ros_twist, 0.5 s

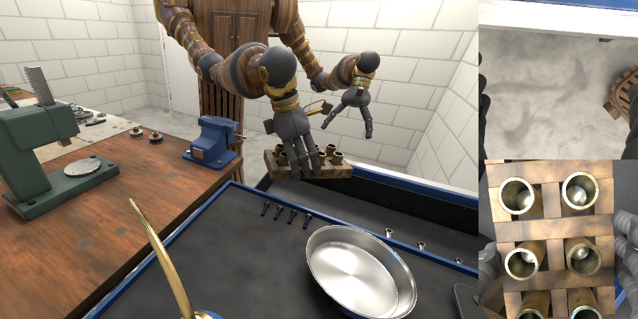R 707 32 1020, 6 35 -93, 98 -18 0, 94, tips 0 -59 146, 23 53 147, 0 53 147, -23 53 147. L 529 324 1005, 30 -30 -91, -70 -71 0, 126, tips 0 76 145, 23 -74 147, 0 -74 147, -23 -74 147. Camera 1118 -248 1299, -82 25 -51, 27 96 3

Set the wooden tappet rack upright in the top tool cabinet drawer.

right_twist: {linear: {x: -0.002, y: 0.024, z: -0.122}, angular: {x: -0.06, y: 0.01, z: 0.09}}
right_gripper: {position: 0.079}
right_thumb: {thumb_x: 0.000, thumb_y: 0.000, thumb_z: 0.000}
right_index: {index_x: 0.000, index_y: 0.000, index_z: 0.000}
right_middle: {middle_x: 0.000, middle_y: 0.000, middle_z: 0.000}
right_ring: {ring_x: 0.000, ring_y: 0.000, ring_z: 0.000}
left_twist: {linear: {x: 0.000, y: 0.000, z: 0.000}, angular: {x: 0.00, y: 0.00, z: 0.00}}
left_gripper: {position: 0.126}
left_thumb: {thumb_x: 0.000, thumb_y: 0.000, thumb_z: 0.000}
left_index: {index_x: 0.000, index_y: 0.000, index_z: 0.000}
left_middle: {middle_x: 0.000, middle_y: 0.000, middle_z: 0.000}
left_ring: {ring_x: 0.000, ring_y: 0.000, ring_z: 0.000}
